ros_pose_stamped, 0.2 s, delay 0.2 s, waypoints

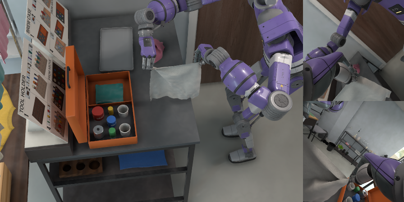R 600 139 1064, 8 26 -96, -3 96 26, 0, tips 16 40 125, 17 52 126, 4 45 124, -13 47 121. L 369 140 1067, 25 -18 -95, 5 98 -17, 0, tips 14 -41 125, 24 -47 125, 4 -49 126, -13 -48 122. Base. Camera 720 1359 2507, -6 -58 -81, -99 12 -2
right_pose: {position: {x: 0.6001, y: 0.1392, z: 1.0639}, orientation: {x: -0.011, y: 0.990, z: 0.132, w: 0.040}}
right_gripper: {position: 0.0000}
right_thumb: {thumb_x: 0.0163, thumb_y: 0.0405, thumb_z: 0.1251}
right_index: {index_x: 0.0168, index_y: 0.0517, index_z: 0.1257}
right_middle: {middle_x: 0.0037, middle_y: 0.0449, middle_z: 0.1244}
right_ring: {ring_x: -0.0129, ring_y: 0.0469, ring_z: 0.1215}
left_pose: {position: {x: 0.3686, y: 0.1401, z: 1.0671}, orientation: {x: 0.013, y: 0.988, z: -0.087, w: 0.129}}
left_gripper: {position: 0.0000}
left_thumb: {thumb_x: 0.0140, thumb_y: -0.0413, thumb_z: 0.1245}
left_index: {index_x: 0.0240, index_y: -0.0472, index_z: 0.1247}
left_middle: {middle_x: 0.0044, middle_y: -0.0494, middle_z: 0.1260}
left_ring: {ring_x: -0.0127, ring_y: -0.0477, ring_z: 0.1225}
base: {forward: 0.0000, left: 0.0000, turn_left: 0.000}

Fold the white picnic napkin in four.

right_pose: {position: {x: 0.5965, y: 0.1094, z: 1.0539}, orientation: {x: -0.093, y: 0.988, z: 0.116, w: 0.033}}
right_thumb: {thumb_x: 0.0177, thumb_y: 0.0634, thumb_z: 0.1154}
right_index: {index_x: 0.0192, index_y: 0.0364, index_z: 0.1199}
right_middle: {middle_x: 0.0045, middle_y: 0.0411, middle_z: 0.1224}
left_pose: {position: {x: 0.3650, y: 0.1103, z: 1.0571}, orientation: {x: 0.012, y: 0.986, z: -0.099, w: 0.130}}
left_thumb: {thumb_x: 0.0173, thumb_y: -0.0636, thumb_z: 0.1155}
left_index: {index_x: 0.0191, index_y: -0.0360, index_z: 0.1196}
left_middle: {middle_x: 0.0048, middle_y: -0.0423, middle_z: 0.1222}
left_ring: {ring_x: -0.0126, ring_y: -0.0475, ring_z: 0.1220}
base: {forward: 0.0005, left: 0.0004, turn_left: 0.000}
